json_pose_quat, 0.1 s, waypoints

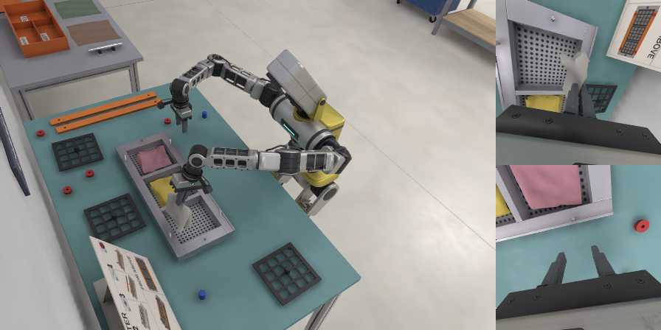R 437 -335 122, 0 0 -100, 1 -100 0, 48. L 638 75 172, 34 0 -94, 94 1 34, 4. Base. Camera 968 847 1267, -42 -54 -73, -84 53 9
{"right": {"position": [0.437, -0.335, 0.122], "rotation": [0.001, -1.000, -0.006, 0.000], "gripper": 0.048}, "left": {"position": [0.638, 0.075, 0.172], "rotation": [0.123, 0.693, 0.699, 0.125], "gripper": 0.004}, "base": [0.000, 0.000, 0.000]}

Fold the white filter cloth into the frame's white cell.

{"right": {"position": [0.438, -0.334, 0.122]}, "left": {"position": [0.651, 0.072, 0.172], "rotation": [0.140, 0.690, 0.696, 0.141], "gripper": 0.006}, "base": [0.001, 0.000, 0.000]}
